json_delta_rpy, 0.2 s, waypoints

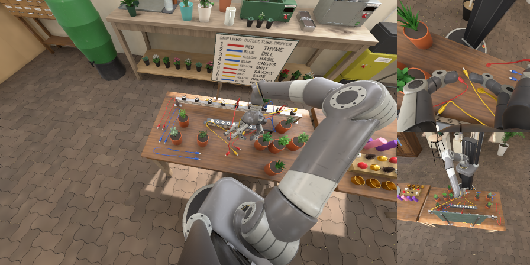R 442 157 156, -57 -28 -77, -62 77 17, 21, tips 0 -23 158, 30 131 151, 0 21 160, -30 131 150. Base. Head 35 61. Camera -6 194 858, 40 28 -87, 57 -82 0

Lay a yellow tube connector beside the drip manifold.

{"arm": {"position": {"x": -0.1, "y": 0.9, "z": 0.2}, "rotation": {"roll": -0.1, "pitch": -0.3, "yaw": 0.7}, "thumb": {"thumb_x": 0.0, "thumb_y": -0.5, "thumb_z": -0.3}, "index": {"index_x": 0.0, "index_y": 4.0, "index_z": -7.0}, "middle": {"middle_x": 0.0, "middle_y": 0.1, "middle_z": -0.1}, "ring": {"ring_x": 0.0, "ring_y": 3.3, "ring_z": -7.3}}, "base": {"forward": 0.1, "left": 0.0, "turn_left": 0.0}}
